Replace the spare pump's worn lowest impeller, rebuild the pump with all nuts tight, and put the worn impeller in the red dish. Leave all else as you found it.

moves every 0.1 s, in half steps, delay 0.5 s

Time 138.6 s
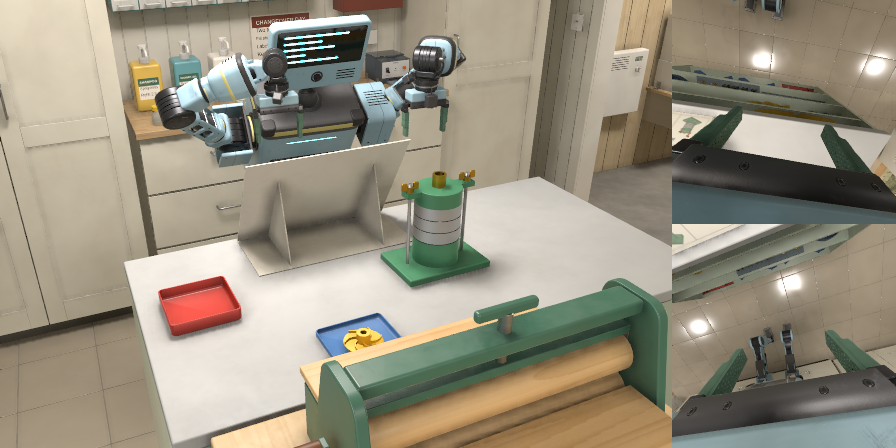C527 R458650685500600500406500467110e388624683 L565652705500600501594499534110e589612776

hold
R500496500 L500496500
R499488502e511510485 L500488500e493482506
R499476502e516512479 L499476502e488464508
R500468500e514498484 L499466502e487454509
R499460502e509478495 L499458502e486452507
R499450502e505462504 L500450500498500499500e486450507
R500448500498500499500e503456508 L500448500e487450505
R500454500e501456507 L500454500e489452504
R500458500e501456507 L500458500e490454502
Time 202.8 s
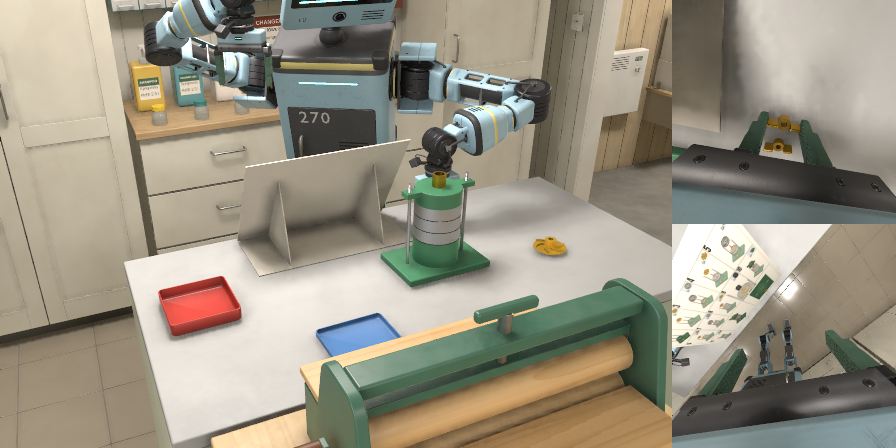C527 R443599645500600500402500518110e386579681 L566691637501600500591500542043e632620673

hold
L500502500500500500515
hold
hold
hold
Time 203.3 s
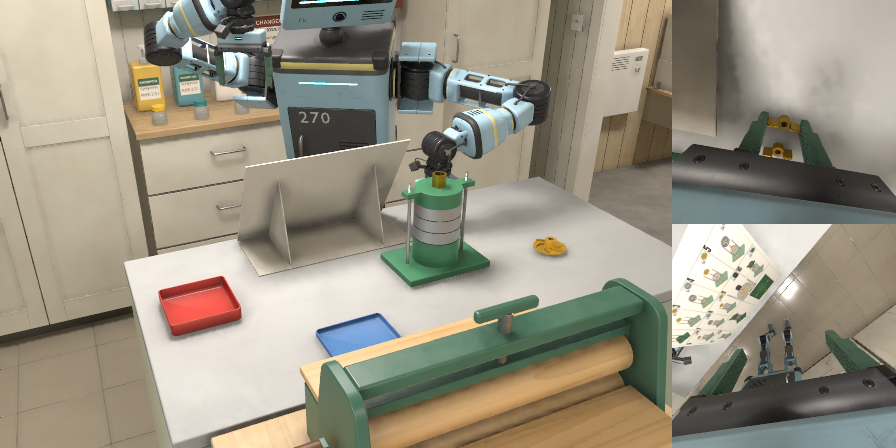C527 R443599645500600500402499518110e386580681 L566694637501600500591499542043e632621673

L500496500
L500474500
L501444498500500500492
L501418496
L499402496e501468503
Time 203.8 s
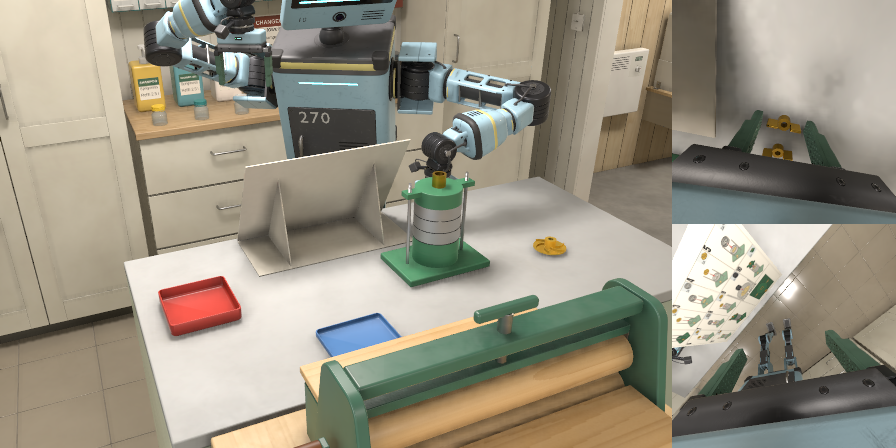C527 R443599645500600500402499518110e386580681 L566695637501600500591499542058e632621673

L497396491e501466498
L497396482e493468489
L496398474502500501500
L494400467
L493406454
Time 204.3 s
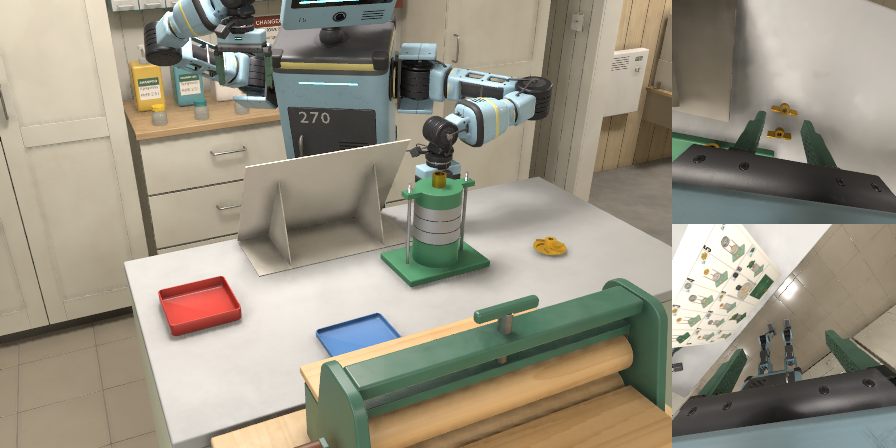C527 R443599645500600500402499518110e386579681 L566681637501600500591500542050e633618674

L493414443
L490426430
L490438419e456468453
L487452408e450470451
L487462402e443474449
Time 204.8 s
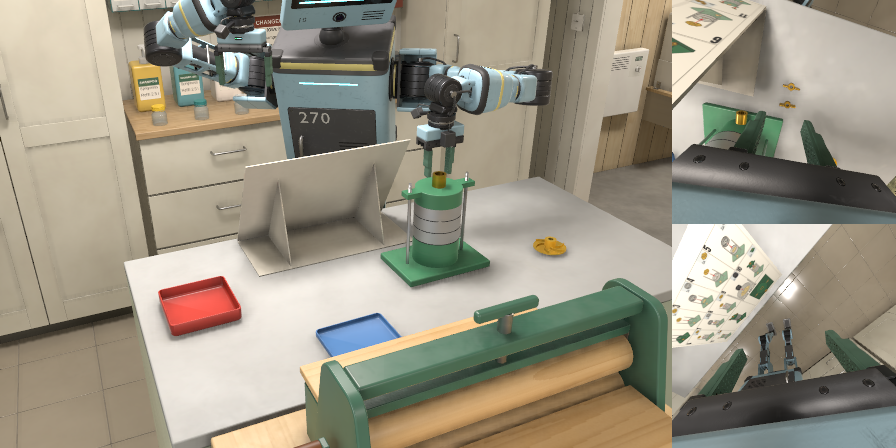C527 R443599645499600500402499518110e386580681 L565653630500600500591500542050e630610671

L487474400
L487482402
L490502419
L493516441
L497516468
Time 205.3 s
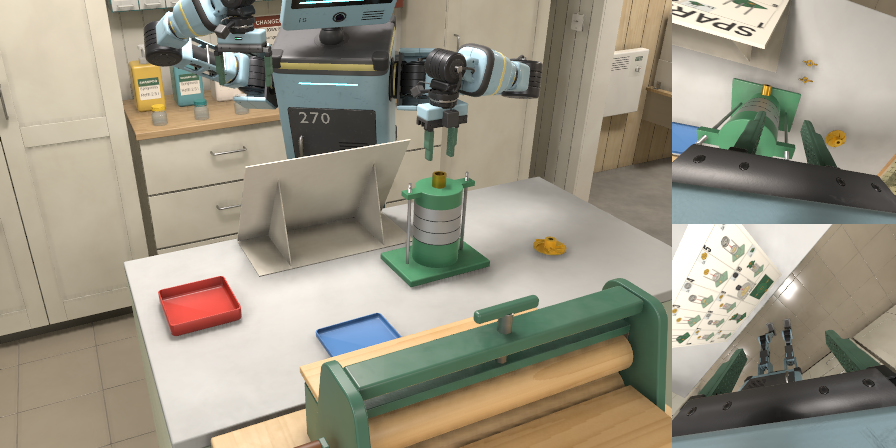C527 R443599645499600500402499518110e386580681 L562635609500600501591499542050e619602659

hold
hold
hold
L502522501
L503542499
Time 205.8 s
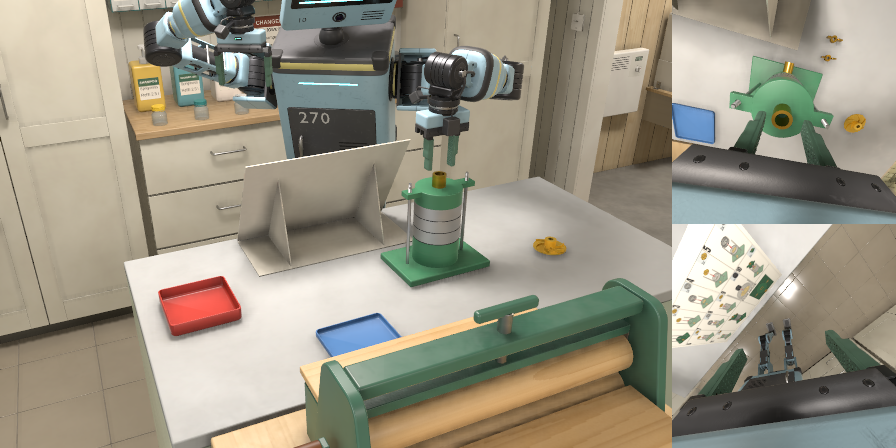C527 R443599645499600500402499518110e386580681 L559634588500600501591499542050e605599647

L503544499
L501534498e506510502
L500520500e505502504
L499508502
hold
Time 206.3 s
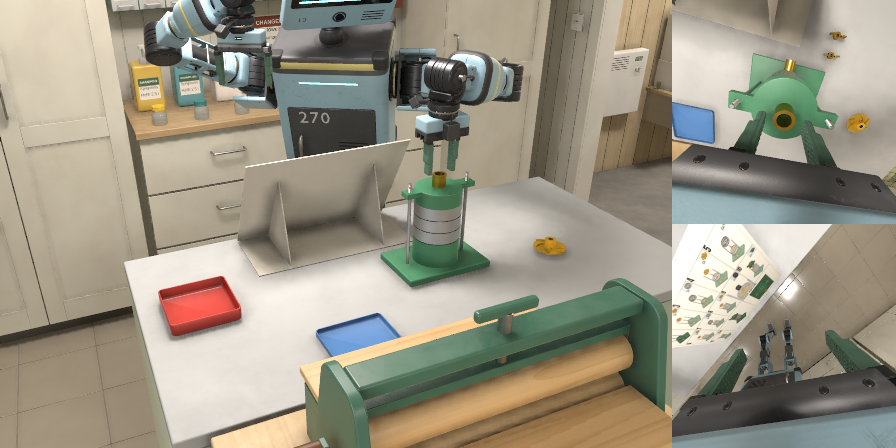C527 R443599645500600500402500518110e386580681 L559637587500600500591499542050e604600647

hold
L501500498500500500460
L500500500500500500460
L500500500500500500460
L500500500500500500466
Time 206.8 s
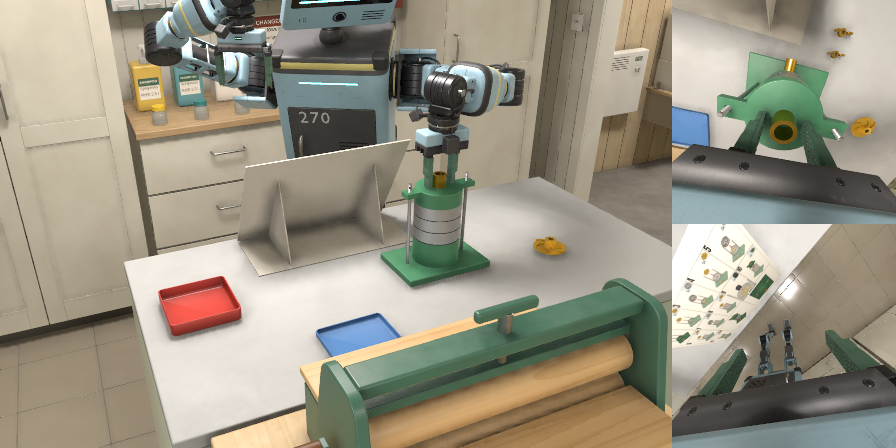C527 R443599645500600500402500518110e386579681 L559643587500600500591499542050e606603647

hold
hold
hold
L502482501
L502462501
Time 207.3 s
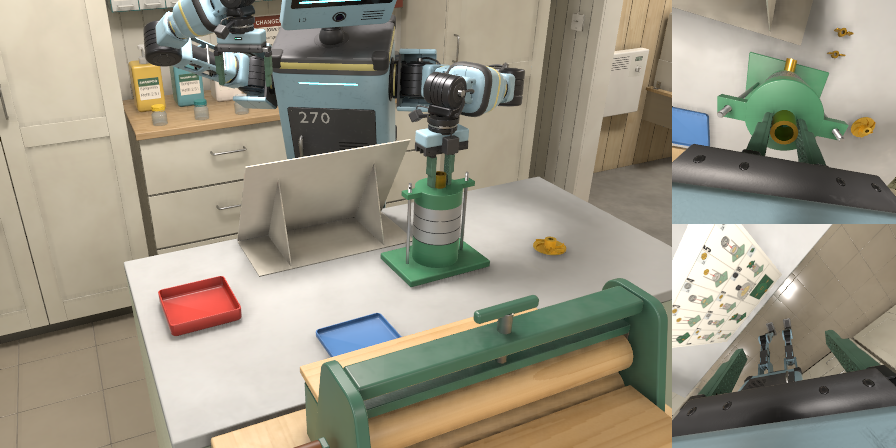C527 R443599645500600500402500518110e386580681 L559643587501600500591499542032e606603647

L500440500
L501432503
L515418507
L534416511e507458517
L564436518e533462535
L589462524e550484541
L605482526e559504546
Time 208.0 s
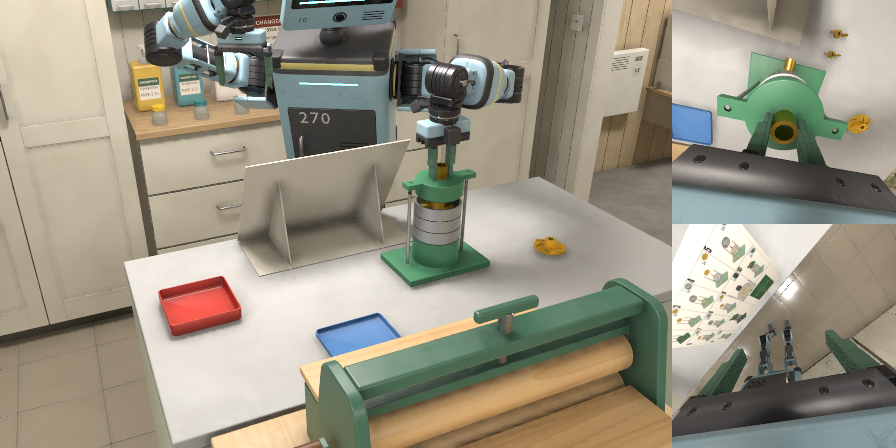C527 R443599645499600500402499518110e386580681 L560636587501600500591499542032e605601647

L607498527e559514548
L605508526e556518549
L603514526e552522548
L603518526e548522548
L602520528500500500500e542522547
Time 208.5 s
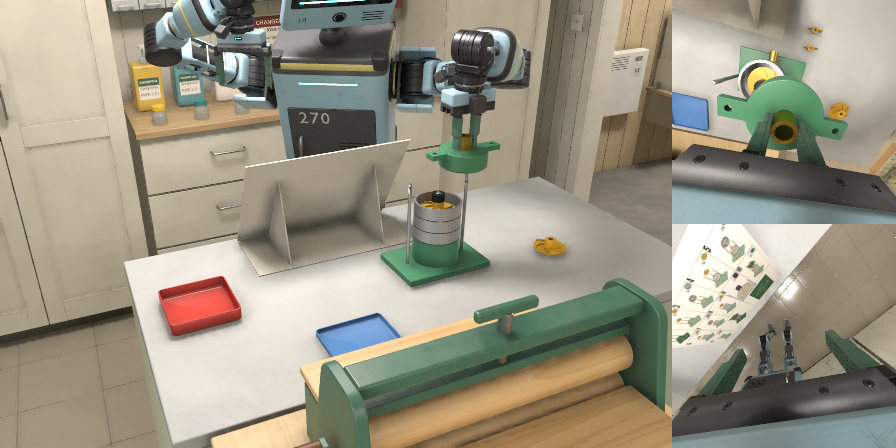C527 R443599645500600500402500518110e386580681 L576622591500600500591500542032e610593653

L602524528e538524547
L599528526e533524544
L597532524e529522541
L595536523e523520541
L595542525
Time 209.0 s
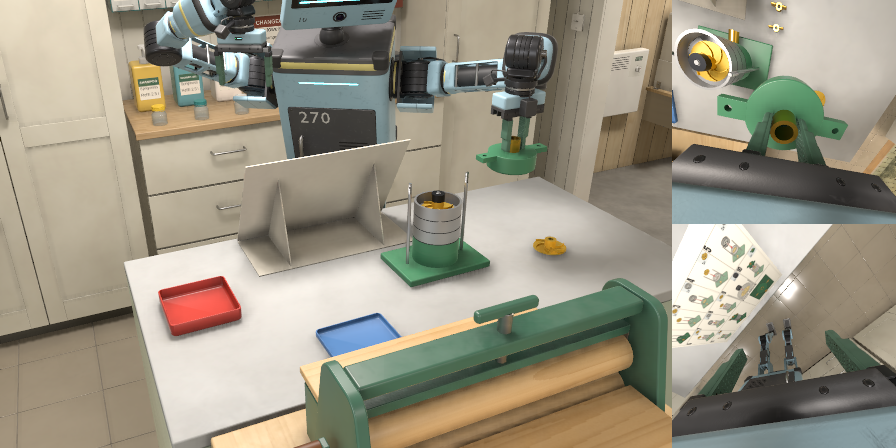C527 R443599645500600500402499518110e386580681 L605627598500600500591500542032e625599666

L591548524
L585560524501500498500
L577566522
L567572519
L558580516
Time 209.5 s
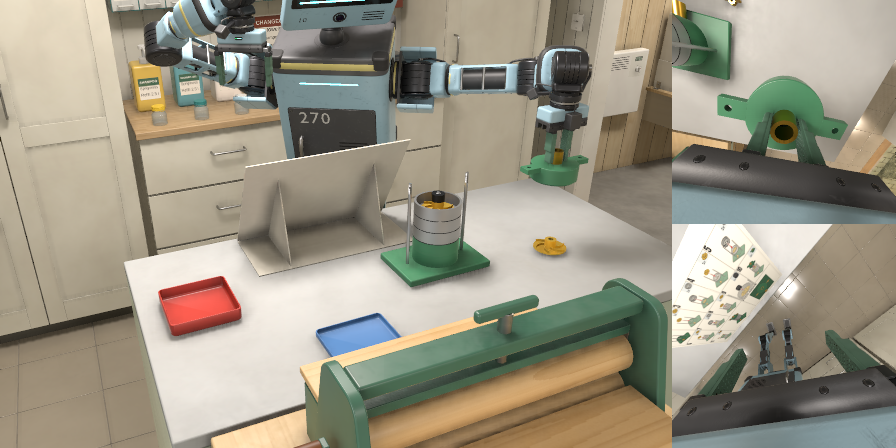C527 R443599645500600500402500518110e386580681 L632638605500600500591500542032e634605678

L546590512
L535592509
L519582506
L507568504
L500536500
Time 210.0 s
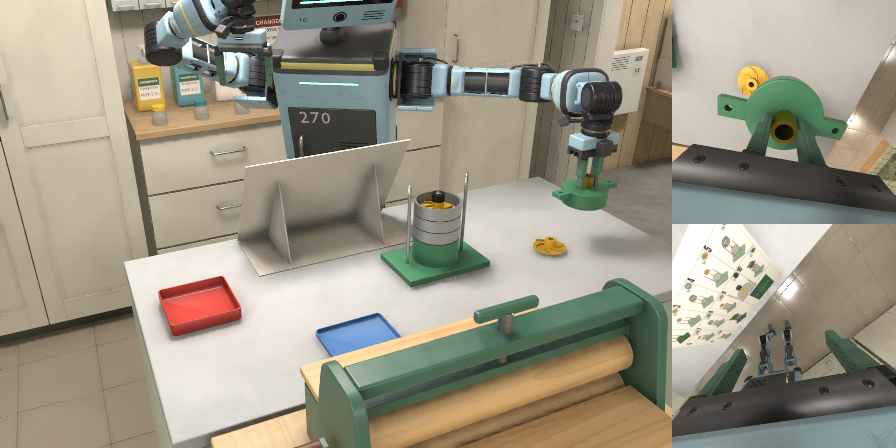C527 R443599645499600500402499518110e386580681 L654657610500600500591500541032e638611685

hold
hold
hold
L497492501
hold
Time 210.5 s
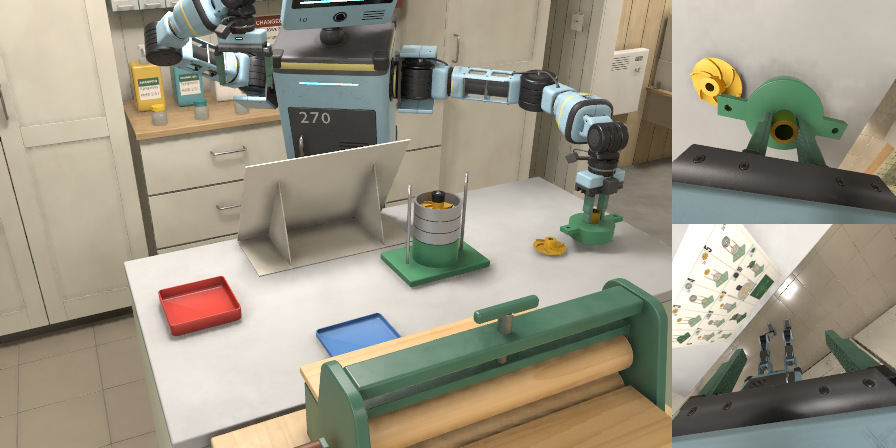C527 R443599645499600500402499518110e386580681 L661681612500600500591500541032e638616686

L497492501
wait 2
L497498501
L497504501
L499508502
L500504500
L498498499
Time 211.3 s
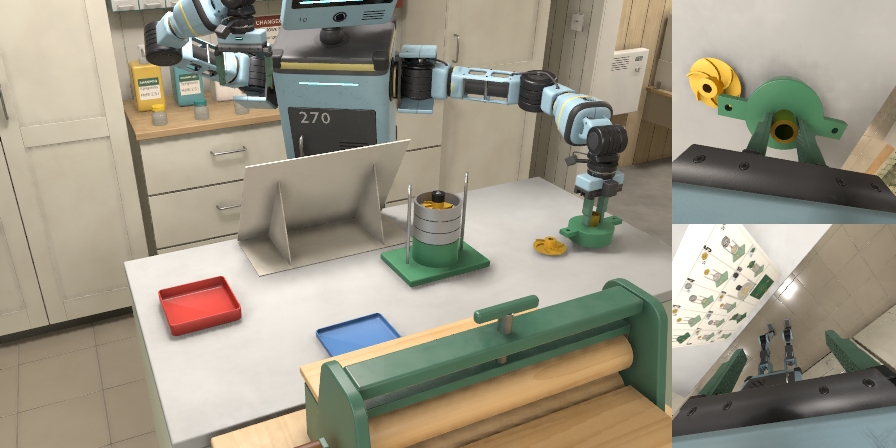C527 R443599645499600500402499518110e386580681 L661682612500600500591500541032e638616685

hold
hold
L500492500
hold
hold
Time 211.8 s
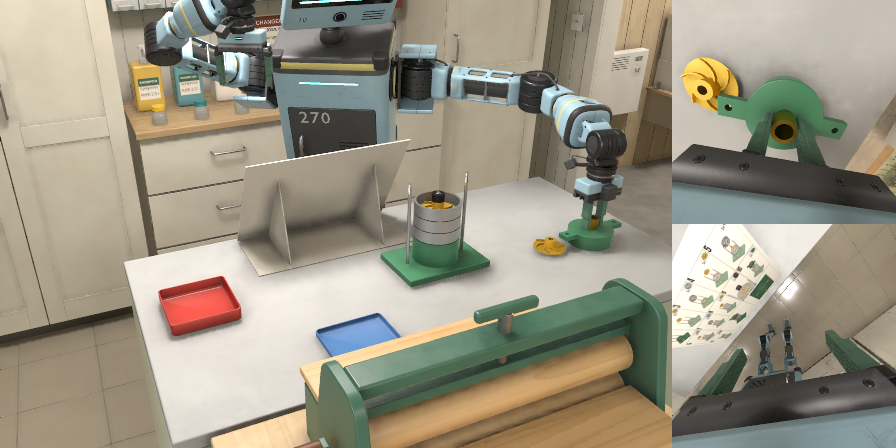C527 R443599645499600500402499518110e386580681 L661684612500600500591500542032e638617685

hold
L497500501500500500518
hold
L499500502
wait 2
L500484500
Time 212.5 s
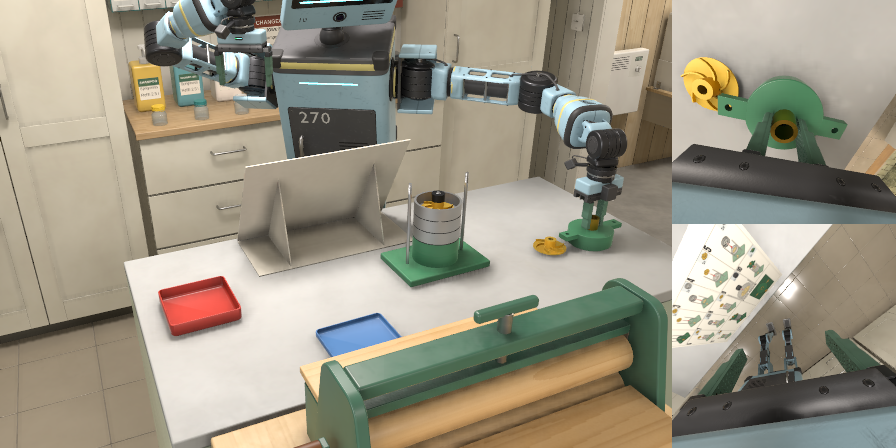C527 R443599645499600500402499518110e386580681 L661684612500600500591500541032e638617685

L497460501500500500495
L480442496498518499500
L453436490500542500500
L430436482500558500500
L417440478500566500500
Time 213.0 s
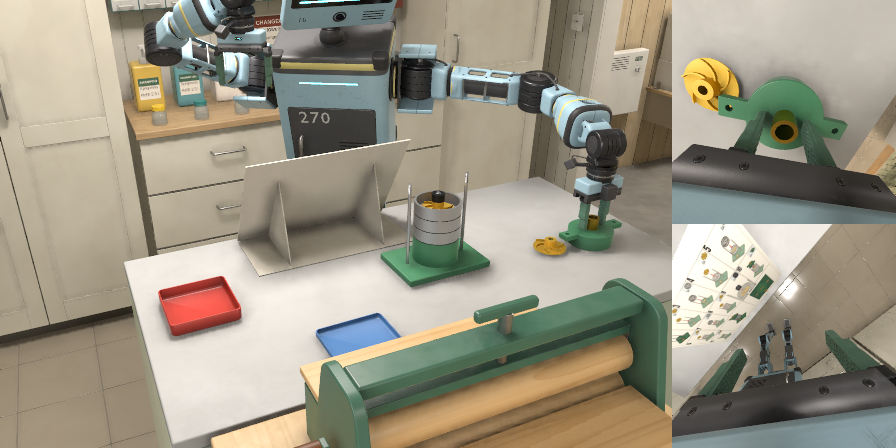C527 R443599645499600500402499518110e386580681 L661684612500600501591500542050e638617685

L411444476500568500500
L408446478500568500500
L407448477500566500500
L407450477500568500500e484484464
L407452477502568501500e480480462
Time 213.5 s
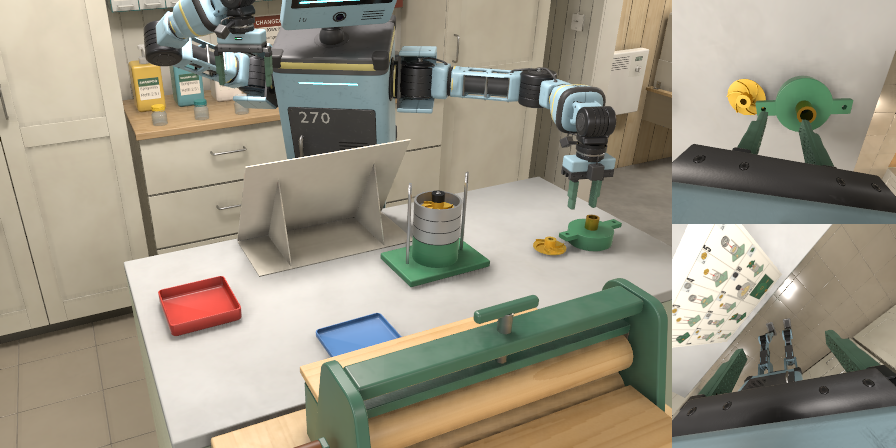C527 R443599645499600500402499518110e386580681 L649668610500600500600500510045e638615686

L405452477500568500500e477478459
L405454477500566500500
L405454477500566500500
L405456477500566500500
L403456476500568500500
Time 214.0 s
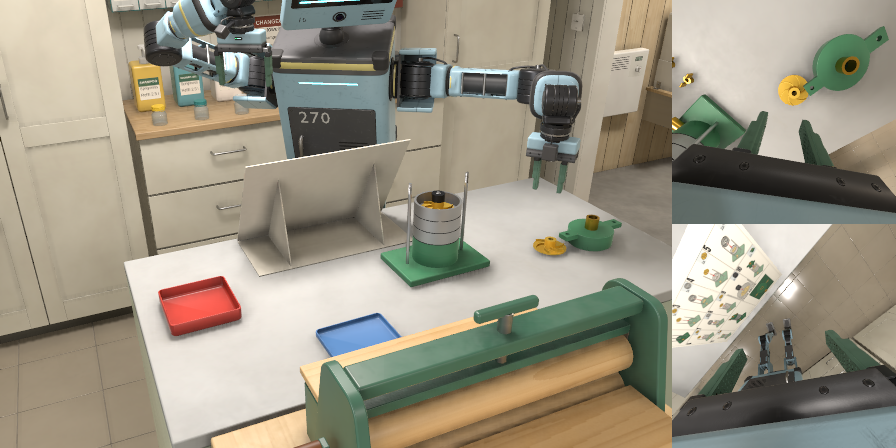C527 R443599645499600500402499518110e386580681 L624654603500600499585499448045e636612680

L403462476500568500500e455476448
L401466475500568500500e449472449
L399474475500566500500
L395482474499566502500
L403510476500566500500
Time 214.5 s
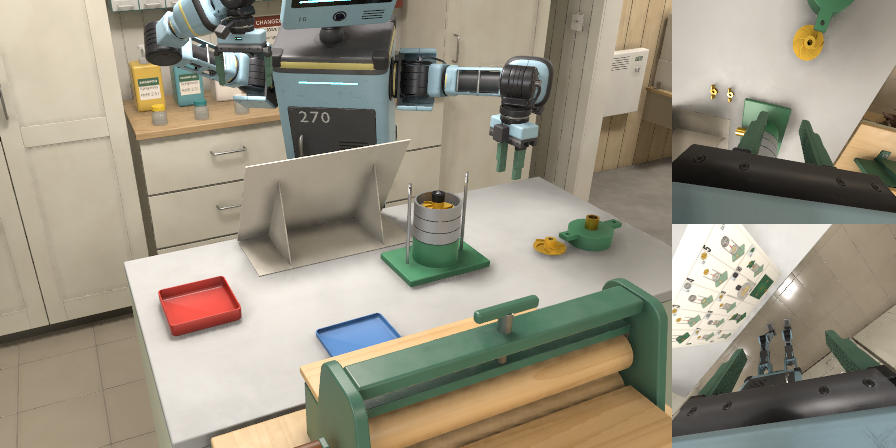C527 R443599645499600500402499518110e386579681 L598641597500600500537499407045e628606668

L413528477498564499500
L440548485498556499500
L465560491500548500500e487518488
L487546496499532502500
L496520499
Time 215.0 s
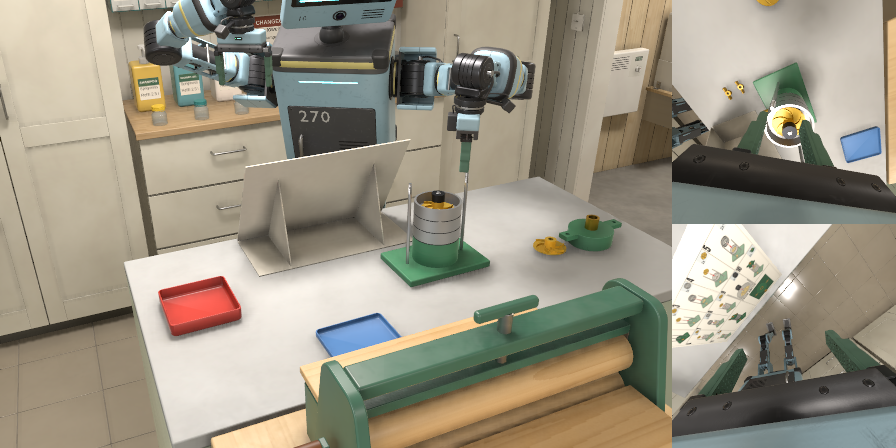C527 R443599645499600500402499518110e386579681 L571634590500600500474500403045e613601653

hold
hold
hold
hold
L502500501
